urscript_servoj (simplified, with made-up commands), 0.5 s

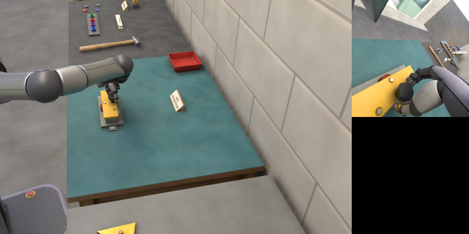R joints 129 58 44 98 145 62 105, 457 -169 69, 0 0 -100, -3 100 0, 44, tips 13 11 104, 20 67 105, 5 67 105, -9 34 56. Torso joints 693. Base. Camera 137 -1276 830, 37 70 -60, 89 -46 1
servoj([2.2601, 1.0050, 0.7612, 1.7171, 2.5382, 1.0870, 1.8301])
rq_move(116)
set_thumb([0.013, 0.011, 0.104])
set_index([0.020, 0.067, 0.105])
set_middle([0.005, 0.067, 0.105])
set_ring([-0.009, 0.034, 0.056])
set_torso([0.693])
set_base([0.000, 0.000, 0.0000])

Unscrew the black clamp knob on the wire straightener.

servoj([2.1813, 0.9381, 0.8212, 1.6150, 2.5856, 1.2404, 1.6182])
rq_move(195)
set_thumb([0.013, 0.014, 0.105])
set_index([0.020, 0.057, 0.105])
set_middle([0.005, 0.057, 0.105])
set_base([0.000, 0.000, 0.0001])
